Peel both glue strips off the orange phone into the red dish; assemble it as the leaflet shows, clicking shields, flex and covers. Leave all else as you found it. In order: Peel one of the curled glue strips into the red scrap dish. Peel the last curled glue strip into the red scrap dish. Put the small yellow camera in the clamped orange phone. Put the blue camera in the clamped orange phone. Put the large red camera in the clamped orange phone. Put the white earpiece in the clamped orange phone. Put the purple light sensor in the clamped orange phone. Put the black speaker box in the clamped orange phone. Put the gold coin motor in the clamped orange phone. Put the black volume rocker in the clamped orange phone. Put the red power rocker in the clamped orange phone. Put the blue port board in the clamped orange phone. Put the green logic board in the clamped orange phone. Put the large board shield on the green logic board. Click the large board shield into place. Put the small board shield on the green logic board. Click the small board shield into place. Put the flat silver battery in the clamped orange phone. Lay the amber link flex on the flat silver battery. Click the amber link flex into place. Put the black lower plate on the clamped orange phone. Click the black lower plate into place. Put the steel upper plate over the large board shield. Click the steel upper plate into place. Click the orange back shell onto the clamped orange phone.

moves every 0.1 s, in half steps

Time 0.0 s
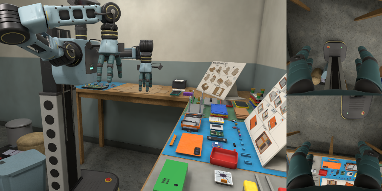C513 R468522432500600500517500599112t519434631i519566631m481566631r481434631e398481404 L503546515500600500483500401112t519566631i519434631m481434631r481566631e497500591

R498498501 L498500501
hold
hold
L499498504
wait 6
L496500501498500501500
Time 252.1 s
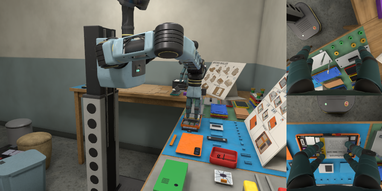C513 R558569470500600501534499594050t519467631i519533631m481533631r481467631e518491408 L575542570500600500576500565112t519566631i519434631m481434631r481566631e521485624

R500508500
R500512500
R500512500
R498508499
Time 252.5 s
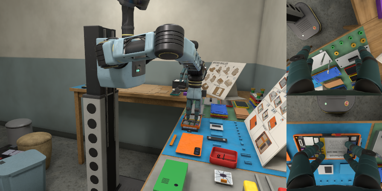C513 R559571470500600500534500594050t519467631i519533631m481533631r481467631e518492409 L575542570500600500576500565112t519566631i519434631m481434631r481566631e521485624

hold
R496502499t500504499i500493499m500493499r500506499
Rt500499500i500499500m500499500r500501500
Rt500497500i500502500m500502500r500497500
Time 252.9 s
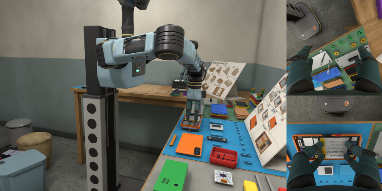C513 R558572470500600500534499594051t519467631i519533631m481533631r481467631e519492409 L575542570500600500576500565112t519566631i519434631m481434631r481566631e521485624

Rt500497500i500503500m500503500
Rr500497500
R498498499
R498494499
R498490499
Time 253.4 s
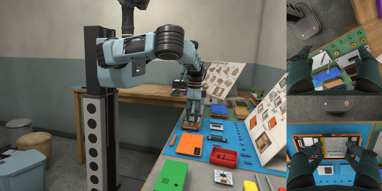C513 R558571470500600501534499594056t519464631i519536631m481536631r481464631e519492409 L575542570500600500576500565112t519566631i519434631m481434631r481566631e521485624

R498486499
R498482499
R498480499
R499482498
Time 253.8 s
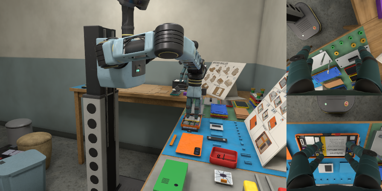C513 R558569470500600501534499594056t519464631i519536631m481536631r481464631e518491408 L575542570500600500576500565112t519566631i519434631m481434631r481566631e521485624

R499488498
hold
hold
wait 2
Rt500495501i500505501m500505501r500495501
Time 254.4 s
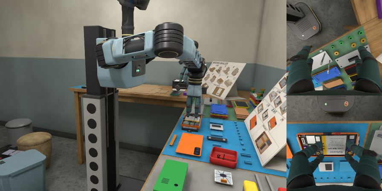C513 R559568470500600500534499594056t519464631i519536631m481536631r481464631e518491408 L575542570500600500576500565112t519566631i519434631m481434631r481566631e521485624

Rt500486502i500514502m500514502r500485502
Rt500477501i500523501m500523501r500476501
Rt500476499i500524499m500524499r500475499
Ri500518498m500518498
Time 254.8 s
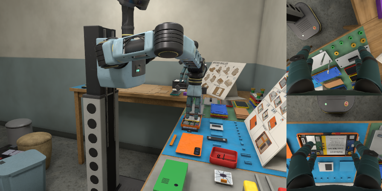C513 R559568470500600500534499594105t519438632i519560633m481560633r481440633e518491408 L575542570500600500576500565112t519566631i519434631m481434631r481566631e521485624

Rr500491498
Ri500504499m500504499
hold
R496498499500498500500t500506500i500494500m500494500r500505500
R495494495t500512500i500488500m500488500r500512500
